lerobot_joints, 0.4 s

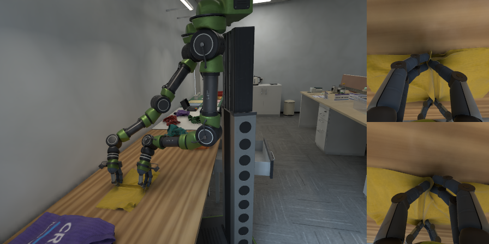R joints -22 35 31 46 -56 97, 578 58 797, -6 2 -100, -12 -99 -2, 0, tips 0 -4 144, 12 17 144, -12 9 147. L joints -31 -5 87 -41 -83 -81, 421 103 798, 6 -2 -100, 49 87 1, 0, tips 0 9 145, 12 -6 146, -12 -5 146. Torso joints 739. Base. Camera 260 1087 1411, -6 -96 -27, -99 8 -6
{"right_j1.pos": -22.0, "right_j2.pos": 34.8, "right_j3.pos": 30.8, "right_j4.pos": 46.2, "right_j5.pos": -55.7, "right_j6.pos": 96.7, "right_grip.pos": 0, "right_thumb_x.pos": 0.0, "right_thumb_y.pos": -3.7, "right_thumb_z.pos": 144.3, "right_index_x.pos": 11.5, "right_index_y.pos": 16.9, "right_index_z.pos": 144.0, "right_middle_x.pos": -11.5, "right_middle_y.pos": 8.7, "right_middle_z.pos": 146.6, "left_j1.pos": -31.0, "left_j2.pos": -4.6, "left_j3.pos": 86.8, "left_j4.pos": -41.3, "left_j5.pos": -82.6, "left_j6.pos": -81.1, "left_grip.pos": 0, "left_thumb_x.pos": 0.0, "left_thumb_y.pos": 8.9, "left_thumb_z.pos": 145.1, "left_index_x.pos": 11.5, "left_index_y.pos": -5.6, "left_index_z.pos": 146.0, "left_middle_x.pos": -11.5, "left_middle_y.pos": -4.6, "left_middle_z.pos": 146.4, "t1.pos": 738.5, "forward.pos": 0.0, "left.pos": 0.0, "turn_left.pos": 0.0}

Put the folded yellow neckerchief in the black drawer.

{"right_j1.pos": -22.0, "right_j2.pos": 32.7, "right_j3.pos": 35.9, "right_j4.pos": 44.8, "right_j5.pos": -57.7, "right_j6.pos": 99.2, "right_grip.pos": 0, "right_thumb_x.pos": 0.0, "right_thumb_y.pos": 17.3, "right_thumb_z.pos": 132.1, "right_index_x.pos": 11.5, "right_index_y.pos": 8.8, "right_index_z.pos": 141.4, "right_middle_x.pos": -11.5, "right_middle_y.pos": -10.8, "right_middle_z.pos": 138.1, "left_j1.pos": -30.7, "left_j2.pos": -5.2, "left_j3.pos": 88.7, "left_j4.pos": -41.0, "left_j5.pos": -83.0, "left_j6.pos": -81.9, "left_grip.pos": 0, "left_thumb_x.pos": 0.0, "left_thumb_y.pos": -14.1, "left_thumb_z.pos": 131.8, "left_index_x.pos": 11.5, "left_index_y.pos": 12.0, "left_index_z.pos": 137.4, "left_middle_x.pos": -11.5, "left_middle_y.pos": 13.5, "left_middle_z.pos": 136.9, "t1.pos": 737.9, "forward.pos": 0.0, "left.pos": 0.0, "turn_left.pos": 0.0}
